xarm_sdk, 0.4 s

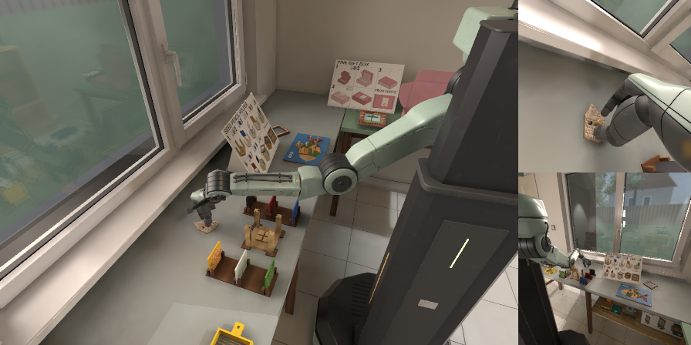R -93 740 40, 0 0 -100, 64 77 0, 11, tips 20 35 149, 20 78 150, 8 52 90, -13 48 80. Base. Camera -742 339 779, 78 23 -59, 27 -96 -2
arm.set_servo_cartesian([-92.7, 739.5, 40.4, -179.9, 0.2, 140.1])
arm.set_gripper_position(82)
arm.move_thumb(19.6, 34.9, 149.0)
arm.move_index(20.4, 78.2, 150.2)
arm.move_middle(8.4, 52.0, 89.6)
arm.move_ring(-13.4, 48.4, 79.5)
base.move(0.0, 0.0, 0.0)

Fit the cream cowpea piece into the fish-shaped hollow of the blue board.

arm.set_servo_cartesian([-90.7, 739.3, 31.2, -179.9, 0.2, 140.1])
arm.set_gripper_position(85)
arm.move_thumb(19.4, 34.9, 149.0)
arm.move_index(20.0, 77.9, 150.1)
arm.move_middle(8.3, 52.1, 89.8)
arm.move_ring(-13.3, 48.4, 79.6)
base.move(-0.1, 0.0, 0.0)
